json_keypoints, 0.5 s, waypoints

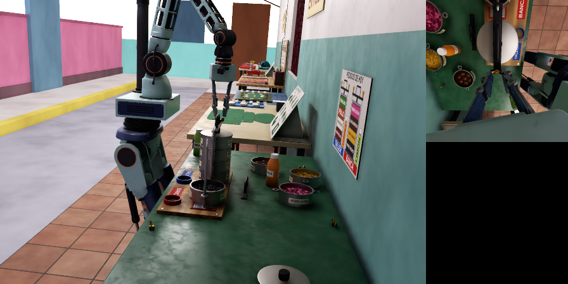R 328 -144 279, -1 0 -100, -96 -29 1, 24. Base. Camera 496 -1684 548, -12 96 -25, 99 14 5
{"arm": {"points": [328.9, -144.1, 398.5, 349.1, -137.3, 278.4, 306.7, -150.2, 278.7]}, "base": [0.0, 0.0, 0.000]}

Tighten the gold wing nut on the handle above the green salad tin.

{"arm": {"points": [327.9, -143.8, 380.4, 338.6, -124.4, 260.4, 316.5, -162.9, 260.4]}, "base": [0.0, -0.2, 0.000]}
